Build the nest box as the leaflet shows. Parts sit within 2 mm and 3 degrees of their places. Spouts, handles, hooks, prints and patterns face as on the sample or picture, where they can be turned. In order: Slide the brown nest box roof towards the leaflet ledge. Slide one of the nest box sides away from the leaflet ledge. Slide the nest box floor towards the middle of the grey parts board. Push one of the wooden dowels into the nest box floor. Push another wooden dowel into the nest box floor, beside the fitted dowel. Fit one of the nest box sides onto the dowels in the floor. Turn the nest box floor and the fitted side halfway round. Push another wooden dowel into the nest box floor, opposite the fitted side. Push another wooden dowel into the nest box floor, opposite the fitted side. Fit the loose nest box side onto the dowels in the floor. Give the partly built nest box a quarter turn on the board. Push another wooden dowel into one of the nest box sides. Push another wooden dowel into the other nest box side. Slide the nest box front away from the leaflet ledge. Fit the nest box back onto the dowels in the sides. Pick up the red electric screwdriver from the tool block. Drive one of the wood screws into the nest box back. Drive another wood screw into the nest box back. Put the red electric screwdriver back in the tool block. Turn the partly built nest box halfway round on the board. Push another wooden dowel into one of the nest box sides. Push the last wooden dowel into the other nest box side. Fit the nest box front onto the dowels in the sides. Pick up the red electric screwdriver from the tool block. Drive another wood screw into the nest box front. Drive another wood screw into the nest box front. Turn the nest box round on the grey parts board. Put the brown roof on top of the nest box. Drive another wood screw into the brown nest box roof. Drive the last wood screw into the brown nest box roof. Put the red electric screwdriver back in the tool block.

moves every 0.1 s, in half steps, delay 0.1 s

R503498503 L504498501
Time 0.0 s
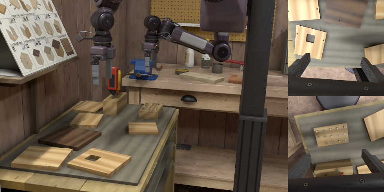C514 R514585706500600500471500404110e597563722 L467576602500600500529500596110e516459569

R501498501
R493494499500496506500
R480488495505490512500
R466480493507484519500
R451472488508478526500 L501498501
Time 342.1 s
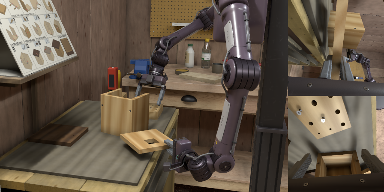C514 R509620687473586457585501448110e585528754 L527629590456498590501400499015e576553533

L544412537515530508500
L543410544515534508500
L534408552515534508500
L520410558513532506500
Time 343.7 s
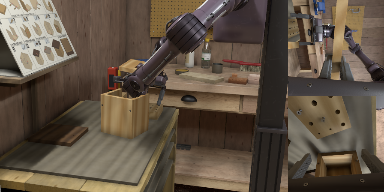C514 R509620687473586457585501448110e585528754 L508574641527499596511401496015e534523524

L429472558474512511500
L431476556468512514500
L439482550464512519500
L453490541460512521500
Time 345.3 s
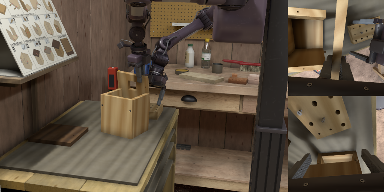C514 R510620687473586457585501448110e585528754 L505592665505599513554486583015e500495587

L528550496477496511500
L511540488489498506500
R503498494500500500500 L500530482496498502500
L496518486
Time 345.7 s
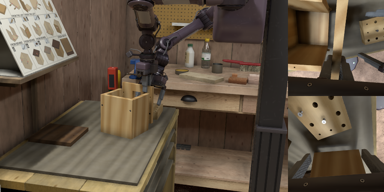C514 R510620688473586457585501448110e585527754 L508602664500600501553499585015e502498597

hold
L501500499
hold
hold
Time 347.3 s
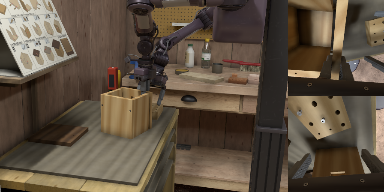C514 R510620687473586457585500448110e585527754 L507606662500600501552500585015e502501596

hold
L501498496
L501500496500500500530
hold
hold
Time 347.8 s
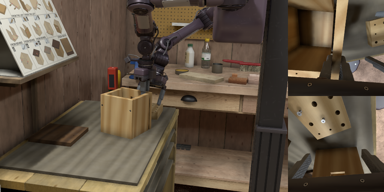C514 R510620687473586457585500448110e585527754 L506606661500600501552500585015e502501596

hold
hold
hold
L503492497
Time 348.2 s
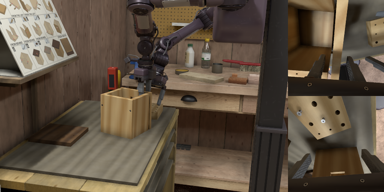C514 R510620687473586457585500448110e585527754 L506606661500600501552500585045e502501596

L501482496
L500468497
L500452497
L492446488501504501500e495466482
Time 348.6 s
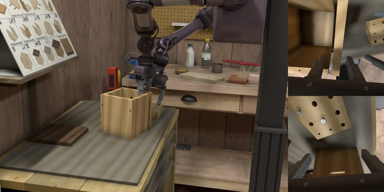C514 R510620687473586457585500448110e585527754 L506601661500600501552500585045e501498594

L477454474501512501500e493464469
L457470456503524503540e493468451
L436488437506534505540e495474434
L424498423506542508540e499474424
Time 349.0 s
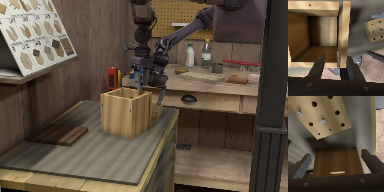C514 R510620687473586457585500448110e585527754 L501593656498600502560499580045e500492588

L419496419508546510540
R501498499 L419492422508548512540
R501500499 L422490425508548512536
R500502494 L424492429509548514500e516482428
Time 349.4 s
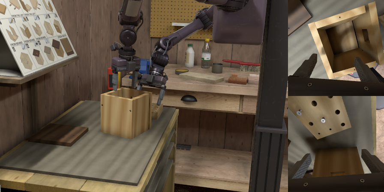C514 R509620687473586457585500448110e585527754 L483593639493599509583501555088e501487569

R497506489 L427500434511548512500
R492510485 L435514444513548509500e515516444
R490514478 L446532452515548508500e512536457
R487516475 L461550465516548503500e504544477
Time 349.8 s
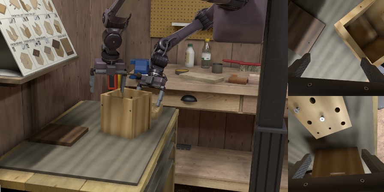C514 R508622685473586457585500448110e583529753 L467593626490597521597505522110e505486555

R486516474 L481564483516548501500e499556499
R486516477 L501574499517548496500
R487516475 L521580513517546493500e492570530
R489516477 L535580524518546492500e490570544
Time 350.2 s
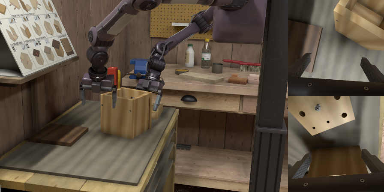C514 R505626680473586457585500448110e579532749 L462607621501594535599504486110e505497553

R488516478 L550582531518544489500
R490512481 L551572536514538491500
R494508486 L547560534510528492500
R498504493 L536542529507518495500
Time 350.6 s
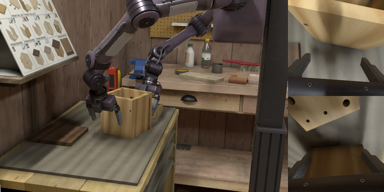C514 R502629674473586457585500448110e575536745 L472626628523588543588500453110e503513566

L522524520
L509510511
L506502503500500500500
R501498499
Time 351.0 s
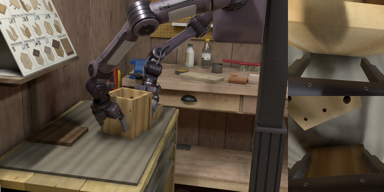C514 R501630674473586457585500448110e574536744 L475632632526586543586500448110e504516569

hold
hold
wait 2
R503498497
hold
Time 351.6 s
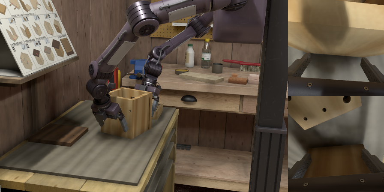C514 R501630674473586457585500448110e574536744 L475632632526586543585500448110e504516569

R501498499
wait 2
R500500497
R498502493 L503496500
R495504490499498499500 L504496501
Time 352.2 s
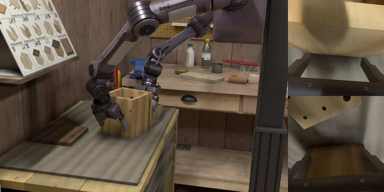C514 R501630673473586457585500448110e574537744 L475632632526586543585500448110e504516569

R494506489
R492504488501500499500 L503498503
R495502488 L503498503
R495502490 L504498504
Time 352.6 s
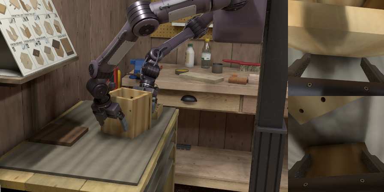C514 R499631671475586457586499448110e572537742 L476631633526586543585500448110e504516569

R497502492 L507498504
R495500488 L507498507
R493498483 L508498510
R492496479 L511498512
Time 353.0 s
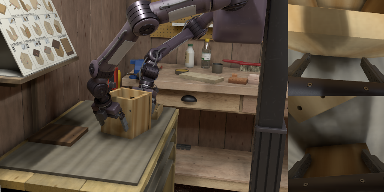C514 R498632670475587458586499448110e570538740 L476631633526587542585500448110e504516569

R490498478 L514498515
R489498477 L514498518
R490498475 L514498521
hold
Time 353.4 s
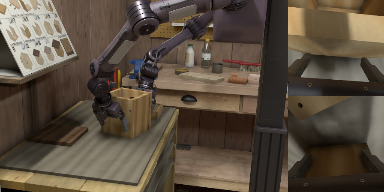C514 R498632670475588459585500448110e569538740 L476631633525587541586500448110e504516570

hold
R492498474
L518496522
R490498469 L518496525
R488498468 L520498529
R488498468 L520498532
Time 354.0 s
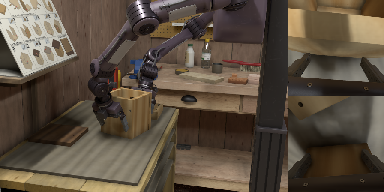C514 R498632670475588459585500448110e569538739 L476631633525588541586500448110e503516570

R488500465 L523496534
R487500464
R487500464 L525496536
hold
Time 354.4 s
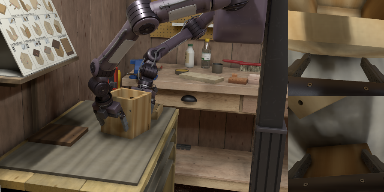C514 R497632670476588460585500448110e569538739 L476631633524588540586500448110e503516570

hold
R488500462
R487500461 L526496537
L526496540
R485500460 L528496541
R485500457
R501500501500500500500 L500498500500500500500
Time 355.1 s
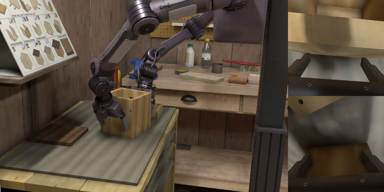C514 R497632670476589460586500448110e568539738 L476631633524589539586500448110e503515570

hold
R499500499
L506498500
hold
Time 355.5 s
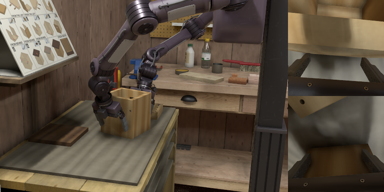C514 R497633670476589461586500448110e568539739 L475632633524589539586499448110e503515570

hold
hold
L500500497
hold
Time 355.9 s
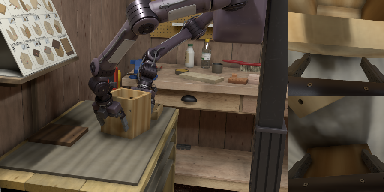C514 R497632670476589460586500448110e568539739 L476631633524589539586500448110e503515570

R503496503 L501494493
R507492507 L499484489499500499500
R511480515500496500500 L500466482494502497460
R513464525503490500500 L504440474488502495460
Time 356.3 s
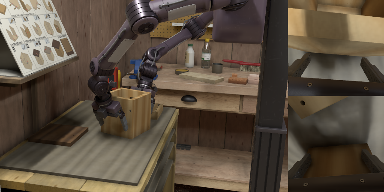C514 R497632670476589460586500448110e569538740 L475630632524589539586499448110e503514569

R510444533504480501460 L508418470484502494460e495446482
R508426536506468500500 L515404468481504494500e496440480
R501414538508458500500 L521398471480504498460
R495410536508450500500 L530398479480504504460
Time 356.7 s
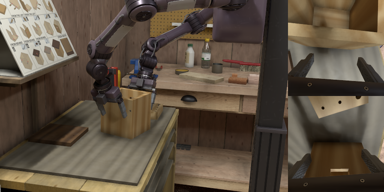C514 R499620677482590460592502462110e569531745 L477614626528592529584490447087e502503564

R489412533509448502500 L543408491481504510472
R483416531507448504500 L556426510480502517500
R480422528507448507500 L567450530479502524500e498458514
R476430527508450510500e458446489 L571476550483502528500e490474547
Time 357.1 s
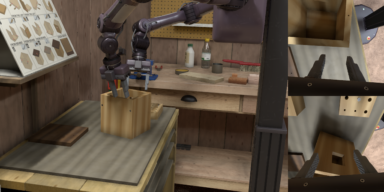C514 R497601685495592461600505499069e563519747 L485594624521597514584489447045e503489558

R470440527508452512500e458436487 L564496560486502525500
R466450529508452515500e458432484 L550512555490500520500
R465460530511452515500e458438478 L532520539494500513500
R462468533512452516500e465452476 L517522518497500506500
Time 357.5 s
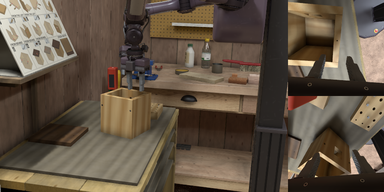C514 R490588691501594466592513537070e555506745 L498593636503600503585499447045e501486570

R462472533515452516500 L506516503
R465476536516452515500e467458471
R464478540518452513500e466452466 L503500497
R466478544519454512500
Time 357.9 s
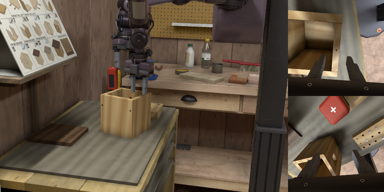C514 R481582699501597476571517569070e549496741 L500596638500600502585501447045e500488574

R467478546519454509500
R467478548520454507500
R470482543520458505500
R478496534517466502500
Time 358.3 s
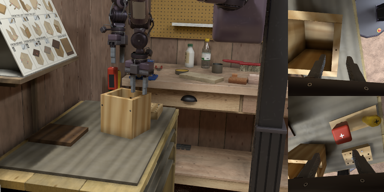C514 R473577709500600490541509591070e543488734 L500596638500600502585501447045e500488574

R486508522511476502500
R495516512506486503500
R502516504
hold
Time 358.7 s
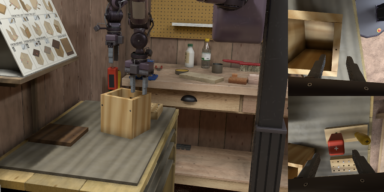C514 R469579715499600499522501598070e540487729 L500596638500600502585501447045e500488574

R504502498
hold
hold
hold
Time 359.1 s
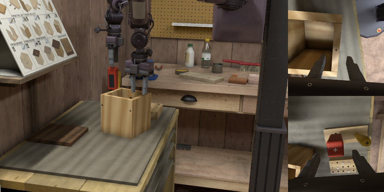C514 R469580715499600499522501598070e540488729 L500596638500600502585501447045e500488574

hold
R505498497
hold
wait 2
R501506499501500499500
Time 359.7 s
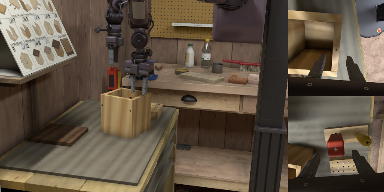C514 R469580715499600499522501598070e540487729 L500596638500600502585501447045e500488574

R501516499
R500530500503500497500
R497542500501500496500
R501552499
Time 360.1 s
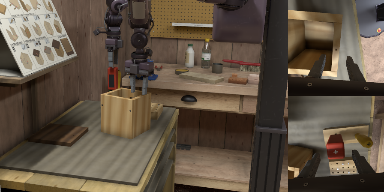C514 R468584715501600500522500598070e538490726 L500596638500600502585501447045e500488574

R503558500
R506560500
R506556500
R506546500
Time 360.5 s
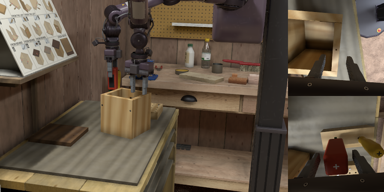C514 R468598715502600500522500598070e536500721 L500596638500600502585501447045e500488574

R504536498
R504522498
R504510498
hold
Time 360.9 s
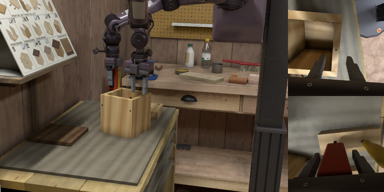C514 R468605715502600500522500598070e535503719 L500596638500600502585501447045e500488574

R506500500
R506498500500500500460
R506498500500500500460
R504498498500500500460
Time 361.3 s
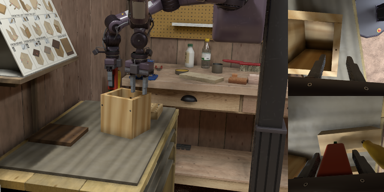C514 R468606715502600500522500598070e535504719 L500596638500600502585501447045e500488574

R504498498500500500460
R507498498500500500460
R506498500500500500460
R506496500500500500490
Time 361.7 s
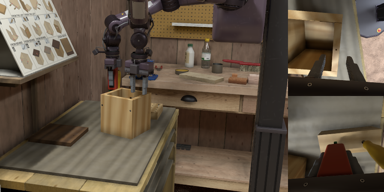C514 R468606715502600500522500598042e535504719 L500596638500600502585501447045e500488574

R506486500501500499490
R506472500501500499490
R507450498
R508432500501500501500
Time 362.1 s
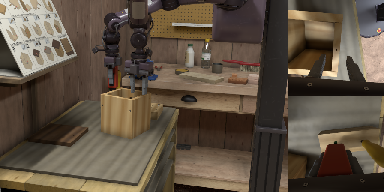C514 R468602715502600500522499598042e535502719 L500596638500600502585501447045e500488574

R511424499
R517428499
R538440494499500499500
R559454486497500500500e534464549
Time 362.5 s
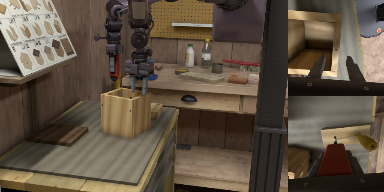C514 R470587715502600501522499598042e538493726 L500596638500600502585501447045e500487574

R582470480
R596484476499500501500
R602492471
R602494468499500501500
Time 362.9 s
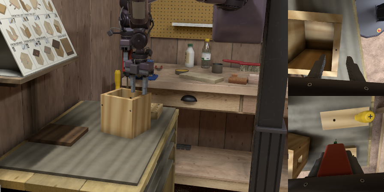C514 R488582711500600499522500598042e549487740 L500596638500600502585501447045e500488574

R600500466
R595504469500500500500
R578514476e527506521
R556520483e512506508
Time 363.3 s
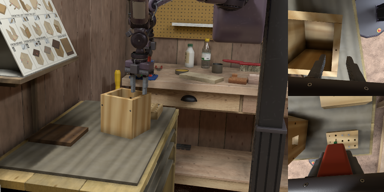C514 R509583705499600499522501598042e560488750 L500596638500600502585501447045e500488574

R531522490
R512518495
L501498499
R503500497
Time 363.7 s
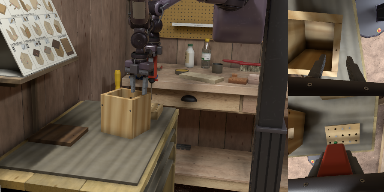C514 R515588703500600499522501598042e562489752 L500596639500600502585501447045e500488574

hold
hold
R501500499
R501506499
